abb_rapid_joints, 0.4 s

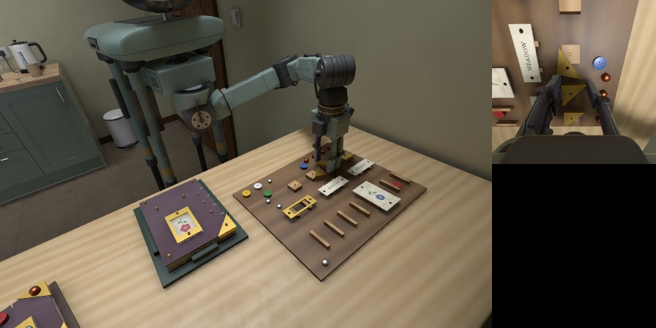R joints -71 104 74 102 -108 -102 60, 677 139 901, 0 0 -100, -100 9 0, 45. Torso joints 544. Base. Camera 1003 -375 1324, -66 48 -58, 64 76 -10
MoveAbsJ [-70.6,104.4,73.9,102.4,-107.8,-102.2,59.7], vmax, fine, tool0;
g_MoveTo 44.8;
Set_torso [543.7];
Set_base [0.0,0.0,0.0];

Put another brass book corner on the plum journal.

MoveAbsJ [-70.0,107.3,71.6,99.2,-110.6,-104.6,60.7], vmax, fine, tool0;
g_MoveTo 41.3;
Set_base [-0.2,0.0,0.0];
